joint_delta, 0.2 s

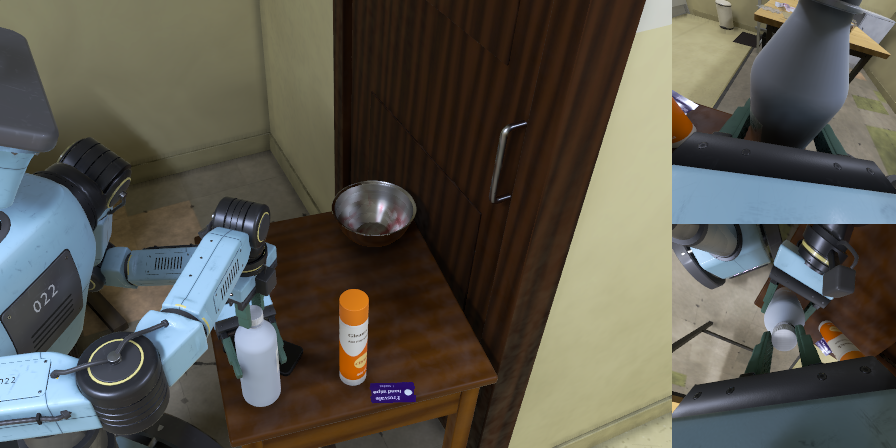R joints 90 -23 -88 72 -89 92 -81, 306 212 923, -2 0 -100, 7 100 0, 32. L joints -29 5 19 131 73 -65 117, 315 204 794, 66 -66 -35, -71 -71 1, 72. Torso joints 219. Camera 727 -443 1818, -28 69 -67, 93 37 -1

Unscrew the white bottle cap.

R505503497506494496228468 L496498502499507502489493
